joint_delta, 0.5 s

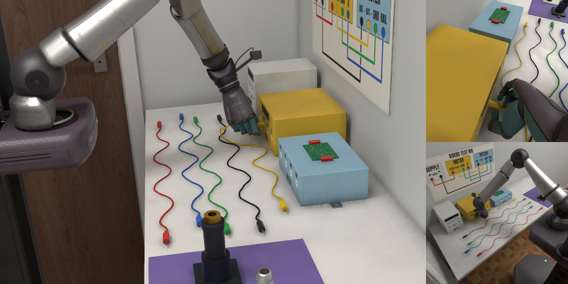R joints -7 59 38 91 104 -57 6, 571 239 32, 42 37 -83, 0 -91 -40, 12, tips 17 28 107, 17 67 108, 7 43 74, -10 40 66, -22 39 59. Torso joints 685. Base. Camera 343 -1234 608, 6 92 -38, 99 -10 -7

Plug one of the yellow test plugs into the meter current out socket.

R496489500531494504528499t500500500i500500500m500500500r500500500l501499502 B500500500
